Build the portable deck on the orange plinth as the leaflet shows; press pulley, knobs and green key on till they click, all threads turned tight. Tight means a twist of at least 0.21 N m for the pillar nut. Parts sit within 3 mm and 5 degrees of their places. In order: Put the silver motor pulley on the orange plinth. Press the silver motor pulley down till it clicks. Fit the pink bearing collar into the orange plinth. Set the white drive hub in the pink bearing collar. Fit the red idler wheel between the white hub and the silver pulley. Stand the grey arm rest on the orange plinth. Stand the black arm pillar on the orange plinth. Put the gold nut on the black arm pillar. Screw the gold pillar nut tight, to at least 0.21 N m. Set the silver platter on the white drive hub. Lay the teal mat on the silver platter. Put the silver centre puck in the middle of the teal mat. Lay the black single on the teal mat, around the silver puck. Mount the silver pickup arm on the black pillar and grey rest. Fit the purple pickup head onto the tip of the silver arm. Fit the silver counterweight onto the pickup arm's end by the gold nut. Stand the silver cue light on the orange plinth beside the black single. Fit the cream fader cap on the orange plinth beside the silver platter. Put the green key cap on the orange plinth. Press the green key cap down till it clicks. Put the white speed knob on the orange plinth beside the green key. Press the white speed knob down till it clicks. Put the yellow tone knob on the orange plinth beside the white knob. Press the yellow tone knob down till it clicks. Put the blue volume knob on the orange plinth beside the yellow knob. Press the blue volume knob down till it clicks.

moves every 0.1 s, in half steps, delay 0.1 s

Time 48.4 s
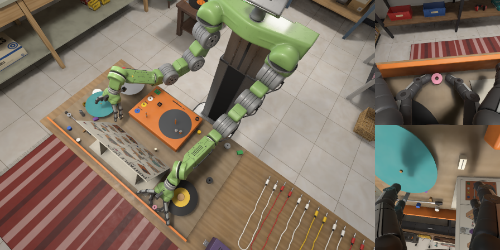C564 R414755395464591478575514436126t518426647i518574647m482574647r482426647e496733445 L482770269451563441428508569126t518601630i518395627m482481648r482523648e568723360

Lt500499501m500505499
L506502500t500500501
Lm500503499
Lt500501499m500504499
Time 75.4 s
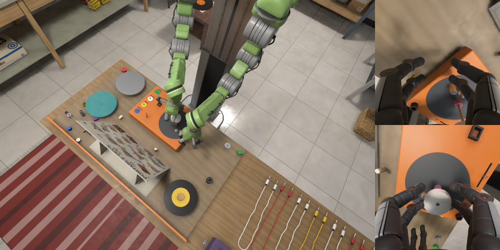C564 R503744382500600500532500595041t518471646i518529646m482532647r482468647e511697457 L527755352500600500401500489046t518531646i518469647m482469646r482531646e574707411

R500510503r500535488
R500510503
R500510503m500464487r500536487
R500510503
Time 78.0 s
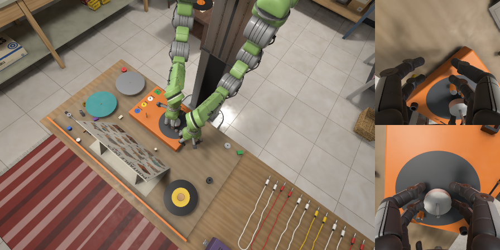C564 R503756382500600500532500595043t518471646i518529646m482532647r482468647e511703459 L527755352500600500401500489046t518531646i518469647m482469646r482531646e574707411

Rm500474490r500526490
Rm500475491r500525491
Rm500477492r500523492
Rm500478493r500522493
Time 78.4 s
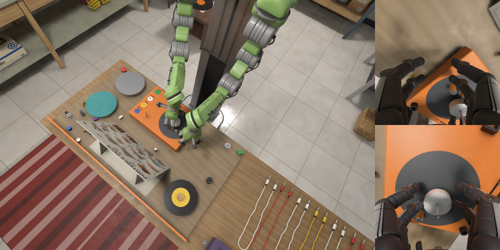C564 R503756382500600500532500595064t518460646i518540646m482532646r482468646e511703459 L527755352500600500401500489046t518531646i518469647m482469646r482531646e574707411

Rm500480494r500520494
Rm500481495r500519495
Rm500483495r500518495
Rm500484496r500516496
Rm500485496r500515496
Rm500487497r500513497
Rm500488497r500512498
Rm500489498r500510498
Rm500491498r500509499
Rm500492499r500507499
Rm500494499r500506499
Rm500495500r500505500
Rm500496500r500504500
Rm500498500r500502500
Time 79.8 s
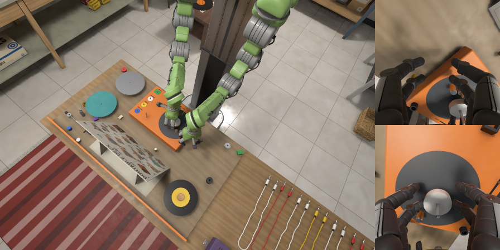C564 R503756382500600500532500595064t518460646i518540646m482533646r482466646e511703459 L527755352500600500401500489046t518531646i518469647m482469646r482531646e574707411

Rm500499500r500501500
Rm500500501r500500501
Rm500501500r500499500
Rm500502500r500498500
Rm500503500r500497500
Rm500505500r500495500
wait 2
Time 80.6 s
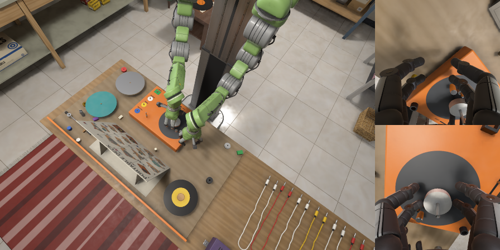C564 R503756382500600500532500595064t518460646i518540646m482538646r482462647e511703459 L527755352500600500401500489046t518531646i518469647m482469646r482531646e574707411

Rm500502500
Rr500499500
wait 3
R500480503
R499460504
R489440508499504499500
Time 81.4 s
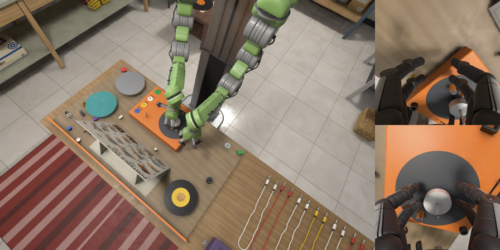C564 R503755382500600500532500595064t518460646i518540646m482540646r482460647e511702459 L527755352500600500401500489046t518531646i518469647m482469646r482531646e574707411

R473436516497508497500
R446438525497512497500
R422450538497514497500
R405464547497516497500
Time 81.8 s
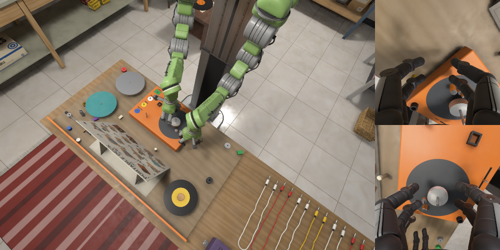C564 R498743385501600498537502593064t518460646i518540646m482540646r482460647e509699460 L527755352500600500401500489046t518531646i518469647m482469646r482531646e574707411

R398478551497516497500
R398490551496516496500
R398496551496516496500
R400498555497514497500
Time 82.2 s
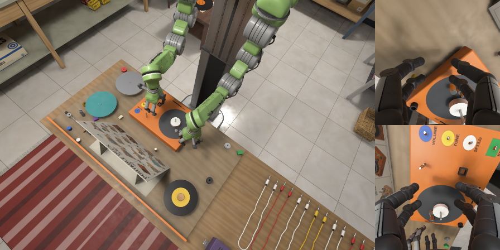C564 R478738394504600494547503588064t518460646i518540646m482540646r482460647e503697466 L527755352500600500401500489046t518531646i518469647m482469646r482531646e574707411

R402500561497514497500
R410500568497516497500
R415498574497516497500
R422498581497516497500
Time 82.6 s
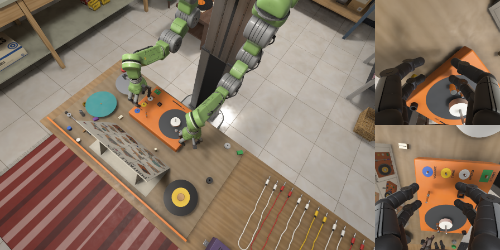C564 R458738406506599491556504582064t518460646i518540646m482540646r482460647e497698472 L527755352500600500401500489046t518531646i518469647m482469646r482531646e574707411

R426498588497516497500
R438500593497514497500
R446500599497514497500
R458502605499514496500
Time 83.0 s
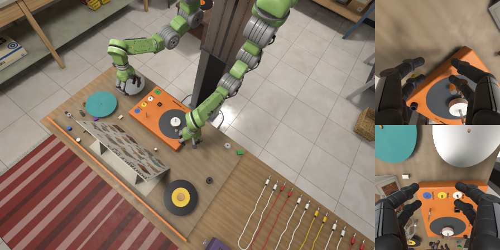C564 R442738423508599487565505576064t518460646i518540646m482540646r482460647e494698479 L527755352500600500401500489046t518531646i518469647m482469646r482531646e574707411

R463504607499516496500
R466512607499516496500
R468520606499514496500
R469530605497514494500
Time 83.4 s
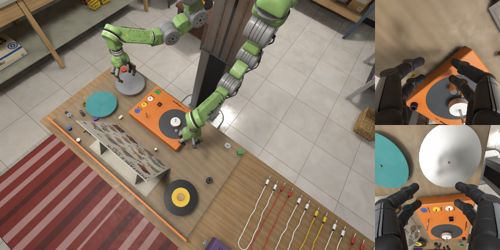C564 R434739444509598484573504568064t518460646i518540646m482540646r482460647e495698486 L527755352500600500401500489046t518531646i518469647m482469646r482531646e574707411

R470540600499514493500
R472548593500514494500
R475554585499514496500
R479556572499514496500
